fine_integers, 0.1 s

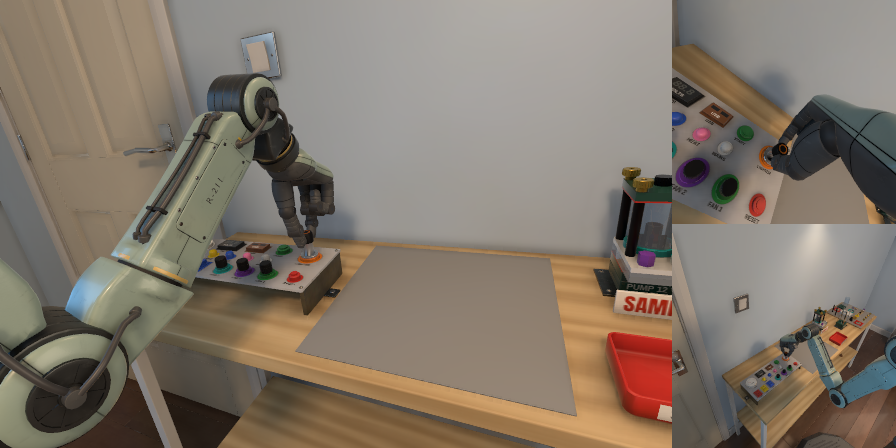R 568 165 98, 0 0 -100, 91 42 0, 9, tips 20 36 149, 22 74 150, 8 54 76, -13 52 68. Camera 244 -345 333, 57 74 -35, 76 -64 -12
56836,16517,9759,16892,26440,-33,928,2017,3570,14852,2162,7438,14991,819,5378,7612,-1334,5186,6753

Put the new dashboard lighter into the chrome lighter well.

56890,16522,9196,16892,26444,-30,0,2169,4779,14548,2282,6306,14703,815,5296,7674,-1332,5121,6783
